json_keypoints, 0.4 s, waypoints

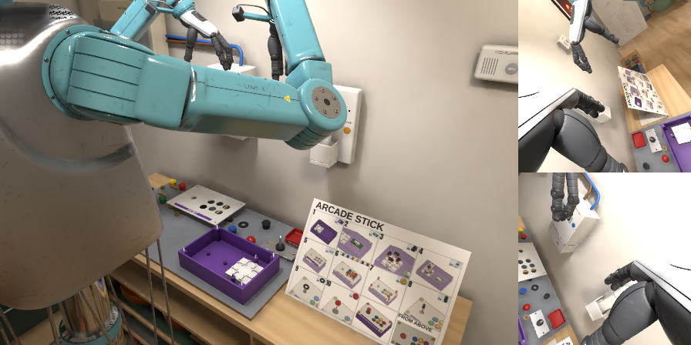R 503 -167 636, 0 0 -100, 91 42 0, 96, tips 15 -12 123, 21 106 124, 4 106 125. L 504 73 636, 0 0 -100, -34 94 0, 96, tips 15 12 123, 21 -106 124, 4 -106 125. Base. Camera -244 -657 842, 71 53 -46, 59 -81 -1
{"right": {"points": [503.2, -166.3, 755.6, 450.2, -190.9, 635.8, 555.6, -142.5, 635.4], "thumb": [15.0, -12.0, 123.1], "index": [21.2, 105.7, 124.2], "middle": [4.0, 106.3, 125.3]}, "left": {"points": [503.5, 73.1, 756.1, 484.4, 127.7, 636.0, 523.4, 18.4, 636.2], "thumb": [15.2, 12.0, 123.1], "index": [21.2, -105.7, 124.2], "middle": [4.1, -106.2, 125.3]}, "base": [0.0, 0.0, 0.000]}

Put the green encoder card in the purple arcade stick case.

{"right": {"points": [503.1, -166.2, 662.8, 450.0, -190.7, 543.0, 555.5, -142.4, 542.6], "index": [21.2, 105.6, 124.3]}, "left": {"points": [503.5, 73.1, 662.4, 484.4, 127.7, 542.3, 523.4, 18.4, 542.5], "thumb": [15.2, 11.9, 123.1], "index": [21.2, -105.6, 124.3], "middle": [4.1, -106.1, 125.3]}, "base": [-0.1, 0.2, 0.000]}
